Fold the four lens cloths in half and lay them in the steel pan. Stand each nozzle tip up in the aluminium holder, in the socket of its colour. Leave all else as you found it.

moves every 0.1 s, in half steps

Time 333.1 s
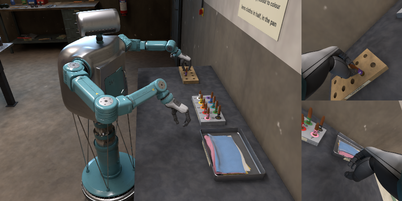C532 R533679490507600497592493461020t515529624i521564625m504564625e451632452 L562689670509600501400509497000t515463624i517439625m506456571e464645690

Lm500500497
Lm500500497
L498500499m500500497
hold
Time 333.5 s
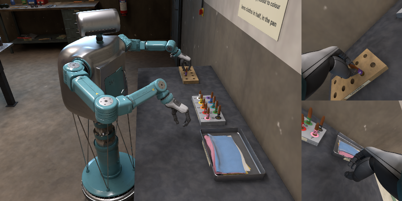C532 R533679490507600497592493461020t515529624i521564625m504564625e451632452 L562689670509600501400509497000t515463624i516439625m506456567e464645690

Lm500500497
hold
Lm500500497
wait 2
L500486500
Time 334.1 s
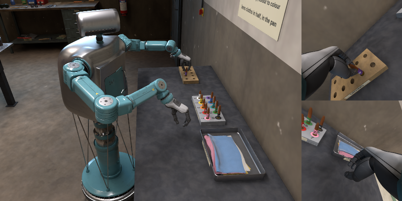C532 R533679490507600497592493461020t515529624i521564625m504564625e451632452 L562689670509600501400509497000t515463624i516439625m506456564e464645690

L500472500
L500466500
L500466500
L500466500t502485495m500499499
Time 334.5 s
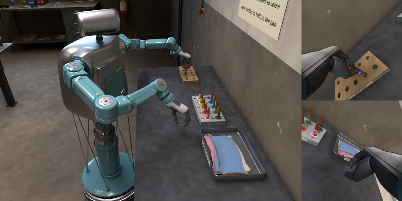C532 R533679490507600497592493461020t515529624i521564625m504564625e451632452 L562682670509600501400509497000t515463624i516439625m506456563e464644691

L500468500
L500480500
hold
hold
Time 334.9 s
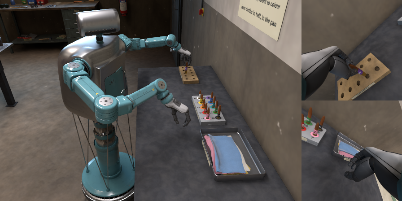C532 R533679490507600497592493461020t515529624i521564625m504564625e451632452 L562678670509600501400509497001t515463624i516439625m506455563e465644691

hold
L502488472
L504478444
L513480425500502500500
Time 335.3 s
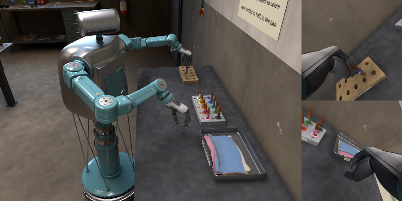C532 R533679490507600497592493461020t515529624i521564625m504564625e451632452 L563675663509600501400509497001t515463624i516439625m506455563e467642691

L522492415500504500500
L529500410500506500500
L533504407500508500500
L535504406498508499500
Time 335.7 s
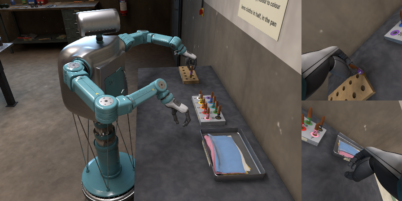C532 R533679490507600497592493461020t515529624i521564625m504564625e451632452 L569676643509600501400509502001t515463624i516439625m506455563e481629690

L534504408498506499500e589372460
L534504408500506500500e588386440
L535506406498508499500
L539504408498512499500
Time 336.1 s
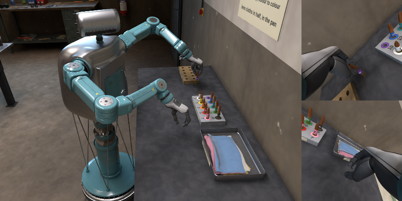C532 R533679490507600497592493461020t515529624i521564625m504564625e451632452 L576677623509600500401509507001t515463624i516439625m506455563e499605677

L541502413497516496500
L543500414498516495500
L542498416498516495500
L542498416498518495500
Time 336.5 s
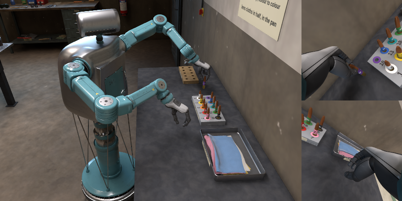C532 R533679490507600497592493461020t515529624i521564625m504564625e451632452 L585677605511599498402511519001t515463624i516439625m506455563e512599661

L537502420498516495500
L524510430500510496500
L510518441
L503524455
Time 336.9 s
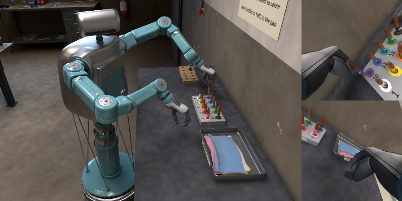C532 R533679490507600497592493461020t515529624i521564625m504564625e451632452 L589680590513599497404513525001t515463624i516439625m506455563e519599648

L500526467
L500518482
hold
hold
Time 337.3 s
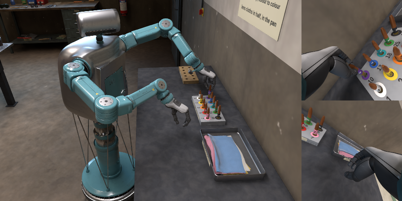C532 R533679490507600497592493461020t515529624i521564625m504564625e451632452 L589683587513599497404513525001t515463624i516439625m506455563e521602644

hold
L500504500t503485495
L500508500
L498512499
L498512499
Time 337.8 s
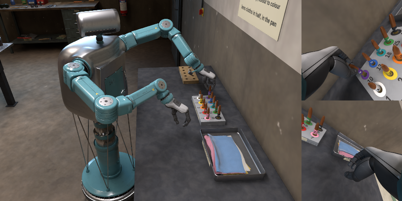C532 R533679490507600497592493461020t515529624i521564625m504564625e451632452 L589685587513599497404514525001t516463624i516439625m506455563e521603644

L500512500
L500512500
L500514500
L500514500
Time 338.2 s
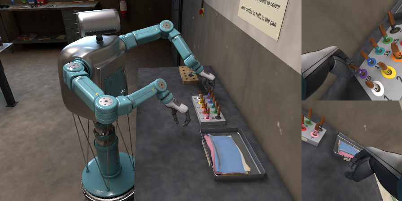C532 R533679490507600497592493461020t515529624i521564625m504564625e451632452 L589688587513599497404513525001t517463624i516439625m506455563e522605643

L500508500
hold
hold
Lt501493498i501508498
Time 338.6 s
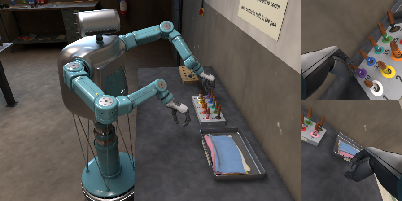C532 R533679490507600497592493461020t515529624i521564625m504564625e451632452 L589689587513599497404514525001t517463624i516439625m506455563e522605643

Lt499500500i500501500
L500500500t500501500i500499500
Lt500501500i500498500
Lt500502500i500498500
Lt500502500i500498500
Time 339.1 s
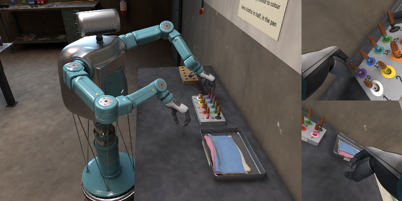C532 R533679490507600497592493461020t515529624i521564625m504564625e451632452 L589689587513599497404514525005t516465625i516436626m506455563e522605643

Lt500509500i500493500m500501504
Lt499508500i499494500
Li499497500m500501508
Lm500501507
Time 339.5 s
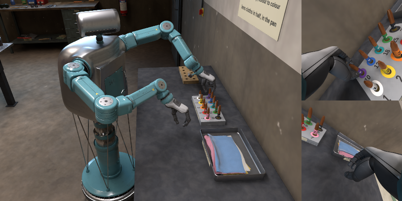C532 R533679490507600497592493461020t515529624i521564625m504564625e451632452 L589689587513599497404514525015t516473625i515431626m506456567e522605643

Lm500502504
Lm500500503
hold
hold
Lm500499502
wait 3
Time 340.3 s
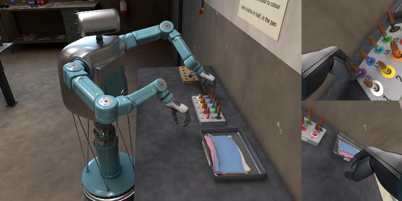C532 R533679490507600497592493461020t515529624i521564625m504564625e451632452 L589689587513599497404514525015t515474625i515431626m507456574e522605643

hold
hold
L500484500
L500468500
L500462500
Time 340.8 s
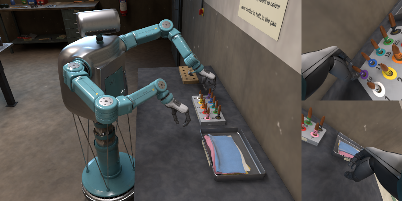C532 R533679490507600497592493461020t515529624i521564625m504564625e451632452 L589684587513599497404514525015t515474625i515431626m507456574e521603644

L497464501
L495462502
L494460504
L495474502
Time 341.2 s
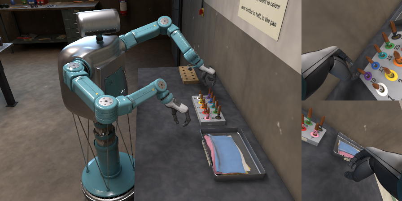C532 R533679490507600497592493461020t515529624i521564625m504564625e451632452 L588676587513599497404514525015t515474625i515431626m507456574e519598646

L497492501
hold
hold
L489480506t499502500i500499500
L473462511t499508500i500494500
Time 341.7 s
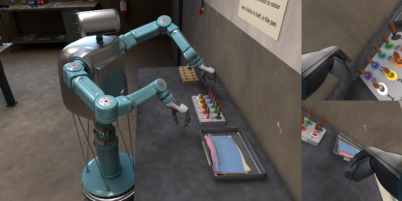C532 R533679490507600497592493461020t515529624i521564625m504564625e451632452 L587675587513599497404514525016t515474625i515431626m507456574e518597647

L456460515500502500500t500513500i500488500
L445472514501506503500t500517500i500484500
L438478515501508503500t500518500i500483500
L433482515500508504500t500518499i500482499
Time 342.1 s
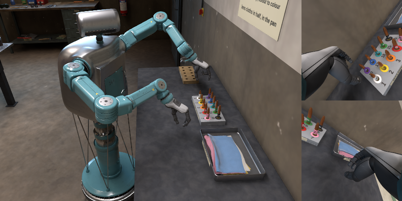C532 R533679490507600498592493461020t515529624i521564625m504564625e451632452 L576668591513599497405513528041t515491625i515414626m507456574e512593657

L431484516500508504500t501515500i501483499
L431484516503510504500t501515498i501486498
L431484514503510504500t500510498
L431484514500508504500i500497499e464514547
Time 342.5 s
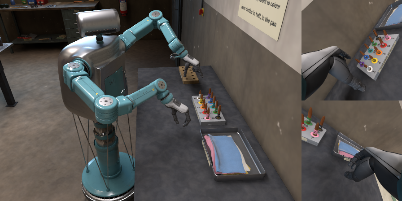C532 R533679490507600498592493461020t515529624i521564625m504564625e451632452 L561664594511599497407511535069t515510624i516396624m507456574e505593667

L431484516500508504500e464524549
L436484514501508503500t500501500
L461490508501506503500
hold
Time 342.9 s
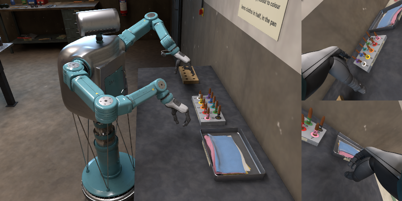C532 R533678490507600497592493461020t515529624i521564625m504564625e451632452 L549661597509600496409510539072t515513623i515395624m507456574e498597676

L500502500
hold
Rt500498500i500503500m500503500
R497494501t500492500i500509500m500509500
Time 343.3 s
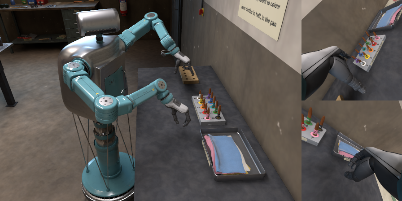C532 R533679490507600497592493461021t515529624i521565625m504565625e451632452 L548661597508600496409509540072t515512623i515394624m507456574e498597676

R494488499t500487500i500514500m500514500
R492484498t500483500i500517500m500515500
R491482500t500482500i500517500m500517500
R491482500t500481500i500517500m500518500
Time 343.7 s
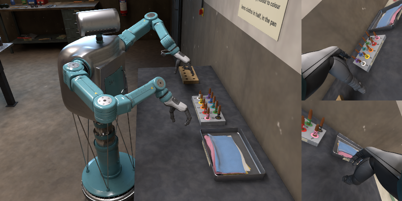C532 R531676490507600497592493461056t515512624i521583626m504582626e450631451 L548661597508600496409509540072t515512623i515394624m507456574e498597676

R492482498t500482500i500517500m500519500
R492480498t500482499i500517499m500518500
R491480500
R489480499
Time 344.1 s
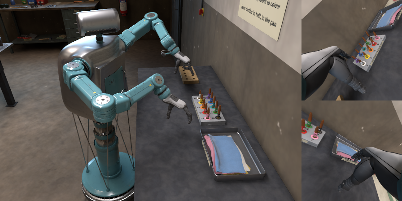C532 R529671489507600497592493461096t515490623i521604625m504604626e449629450 L548661597508600496409509540072t515512623i515394624m507456574e498597676

R489480499
R491480500
R491482500
R491484500
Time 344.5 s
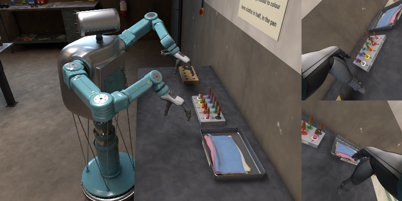C532 R527667489507600497592493461096t515488623i521605624m504606626e448627449 L548661597508600496409509540072t515512623i515394624m507456574e498597676

R492484498
R494484499
R494486499
R496490500
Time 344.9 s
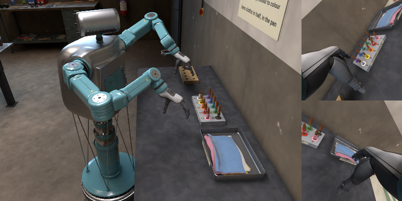C532 R526664489507600497592493461096t515488623i521605624m504606626e447626448 L548661597508600496409509540072t515512623i515394624m507456574e498597676

hold
R500500500
hold
hold
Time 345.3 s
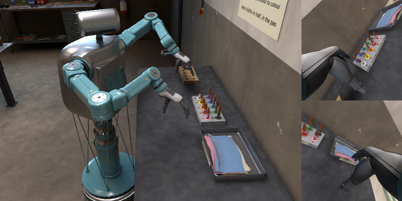C532 R525664489507600497592493461096t515488623i521605624m504606626e447625448 L548661597508600496409509540072t515512623i515394624m507456574e498597676

hold
hold
hold
hold
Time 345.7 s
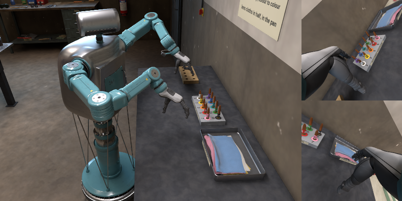C532 R525664489507600497592493461096t515488623i521605624m504606626e447625448 L548661597508600496409509540072t515512623i515394624m507456574e498597676

hold
hold
hold
hold
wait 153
done
